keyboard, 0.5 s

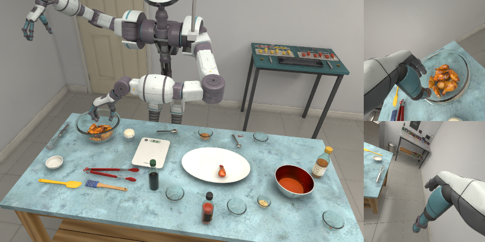R -862 611 1648, 0 100 -1, -54 -1 -84, 119, tips 21 -14 152, 30 130 154, 6 130 155. L -405 898 1185, -8 100 -4, 100 8 0, 51, tips 21 -22 153, 30 -93 155, 6 -94 155. Base. Camera 1060, 2 61 79, 100 -3 0

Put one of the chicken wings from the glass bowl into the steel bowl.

L> a5 f1 w2 e1 x1
